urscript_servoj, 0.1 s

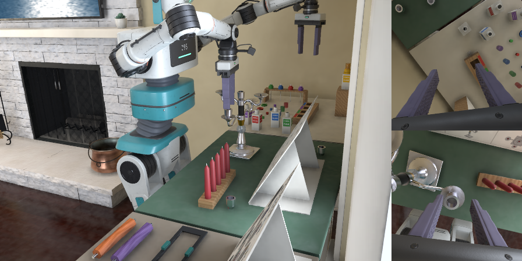R joints 117 17 -102 113 -68 77 84, 336 -19 1036, 0 1 -100, 11 -99 -1, 52. L joints 122 50 -111 53 -76 106 -112, 520 480 1159, 0 0 -100, -92 39 0, 70. Torso joints 399. Base. Camera 857 -1291 1426, -44 83 -34, 89 45 -5
servoj([2.0337, 0.3029, -1.7826, 1.9794, -1.1822, 1.3408, 1.4722]) # right
rq_move(152) # right
servoj([2.1368, 0.8749, -1.9340, 0.9297, -1.3328, 1.8524, -1.9483]) # left
rq_move(116) # left
set_torso([0.399])
set_base([0.000, 0.000, 0.0000])

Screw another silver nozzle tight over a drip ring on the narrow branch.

servoj([2.0343, 0.3993, -1.7876, 1.9599, -1.1817, 1.3955, 1.3398]) # right
rq_move(145) # right
servoj([2.1369, 0.8741, -1.9340, 0.9300, -1.3329, 1.8526, -1.9475]) # left
set_base([0.000, 0.000, 0.0001])
